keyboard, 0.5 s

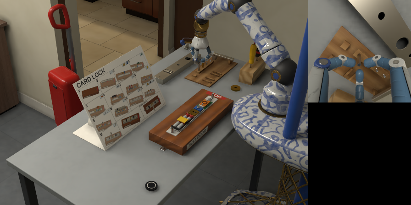R 234 1084 1963, 0 100 0, 41 0 91, 21, tips 0 -18 133, 16 9 133, -16 9 133. Base. Camera 1151, 0 56 83, 100 0 0

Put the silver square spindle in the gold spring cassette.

> d1 f14
